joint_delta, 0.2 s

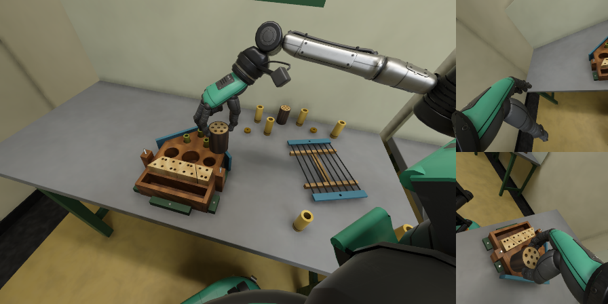R joints 92 71 -83 111 115 -65 -43, 438 -199 193, -1 0 -100, 22 98 0, 46, tips 15 17 124, 24 78 126, 6 78 125, -10 42 56, -22 42 51. L joints 108 85 -62 117 94 -91 24, 410 330 397, 0 0 -100, -99 16 0, 96, tips 15 12 123, 21 -106 124, 4 -106 125, -13 -107 122, -28 -104 102. Torso joints 270. Base. Head -28 43. Camera 115 -39 503, 58 -34 -74, -46 -88 5

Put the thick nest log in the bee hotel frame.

R493384497427460525541485t501515497i499492499m500491498r500500501l500500500 L500500500500501499500500 B500500500
